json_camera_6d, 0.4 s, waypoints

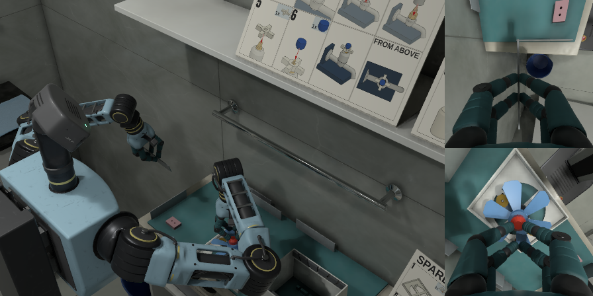R 29 241 1614, 6 81 59, -100 6 1, 11, tips 18 -14 129, 19 13 129, -19 7 129, -19 -8 129. L -223 21 1793, 29 61 74, -67 68 -29, 0, tips 19 6 131, 19 -7 130, -19 -6 130, -19 7 130. Camera 1264, -5 -80 -60
{"right": {"position": [0.029, 0.241, 1.614], "rotation": [0.029, 0.587, -0.809, -0.998, 0.063, 0.010], "gripper": 0.011, "thumb": [0.018, -0.014, 0.129], "index": [0.019, 0.013, 0.129], "middle": [-0.019, 0.007, 0.129], "ring": [-0.019, -0.008, 0.129]}, "left": {"position": [-0.223, 0.021, 1.793], "rotation": [0.682, 0.411, -0.606, -0.671, 0.680, -0.295], "gripper": 0.000, "thumb": [0.019, 0.006, 0.131], "index": [0.019, -0.007, 0.130], "middle": [-0.019, -0.006, 0.130], "ring": [-0.019, 0.007, 0.130]}}

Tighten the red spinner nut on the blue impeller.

{"right": {"position": [0.034, 0.253, 1.622], "rotation": [-0.230, 0.588, -0.775, -0.972, -0.102, 0.212], "gripper": 0.000, "thumb": [0.019, -0.010, 0.129], "index": [0.019, 0.007, 0.128], "middle": [-0.019, 0.007, 0.128], "ring": [-0.019, -0.007, 0.128]}, "left": {"position": [-0.221, 0.020, 1.794], "rotation": [0.682, 0.411, -0.605, -0.672, 0.679, -0.296], "gripper": 0.000, "thumb": [0.019, -0.005, 0.125], "index": [0.019, 0.014, 0.118], "middle": [-0.019, 0.017, 0.115], "ring": [-0.019, -0.016, 0.117]}}
